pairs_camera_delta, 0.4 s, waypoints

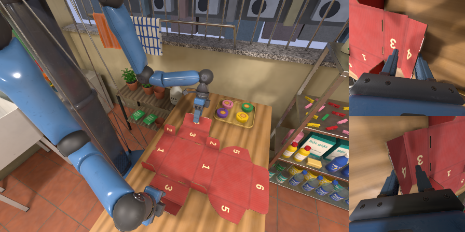R -56 306 566, 21 37 90, 35 -89 28, 41. L 123 15 842, -12 91 40, 39 -33 86, 40. Base. Camera 1574, -5 -70 -71

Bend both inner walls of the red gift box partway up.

R: position x=+20 y=-74 z=-3 rotation rx=-4.0 ry=+6.1 rz=-1.6 grip=-1 | L: position x=-27 y=-1 z=-71 rotation rx=-2.1 ry=+3.0 rz=-6.8 grip=-1
